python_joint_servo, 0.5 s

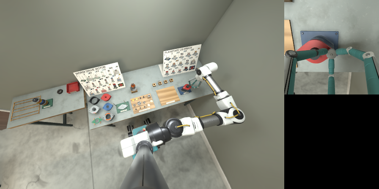R joints 94 103 -90 106 89 -90 124, 341 -676 101, 0 0 -100, -53 -85 0, 20, tips 0 -17 198, 14 10 199, -14 7 198. Torso joints 311. Base. Camera 84 -31 1010, 34 -11 -93, -33 -94 -1
arm.servo_j([1.633, 1.806, -1.574, 1.845, 1.561, -1.563, 2.172])
arm.gripper.move(0.020)
arm.move_thumb(0.000, -0.017, 0.198)
arm.move_index(0.014, 0.010, 0.199)
arm.move_middle(-0.014, 0.007, 0.198)
torso.move(0.311)
base.move(0.000, 0.000, 0.000)

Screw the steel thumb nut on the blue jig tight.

arm.servo_j([1.626, 1.806, -1.556, 1.846, 1.565, -1.572, 0.943])
arm.gripper.move(0.022)
arm.move_thumb(0.000, -0.018, 0.198)
arm.move_index(0.015, 0.010, 0.199)
arm.move_middle(-0.014, 0.009, 0.198)
